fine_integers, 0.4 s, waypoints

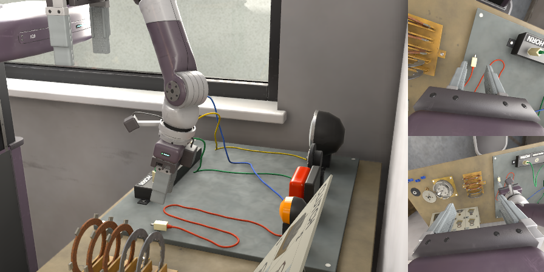R 357 -237 393, 0 0 -100, 0 100 0, 94. L 407 -82 87, -26 0 -97, -11 99 3, 40. Base. Camera 801 -902 531, -33 88 -34, 94 34 -1
35681,-23733,39330,2,-31404,-7,9400,40712,-8241,8656,1672,-28751,-245,3973,0,0,0

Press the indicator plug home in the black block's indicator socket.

35646,-23671,39344,1,-31410,-13,9400,40986,-8651,5527,1673,-28114,332,3973,2,3,-1
